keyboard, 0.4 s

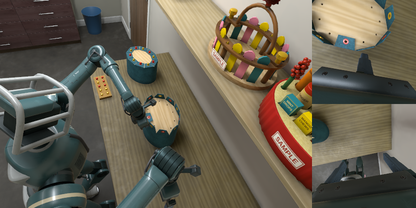R 66 667 181, 0 100 0, 33 0 -94, 110. L 16 876 542, 32 94 11, 34 0 -94, 0. Base. Camera 1080, 6 79 61, 100 -7 0

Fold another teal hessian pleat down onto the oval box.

L> d40 f19 w33
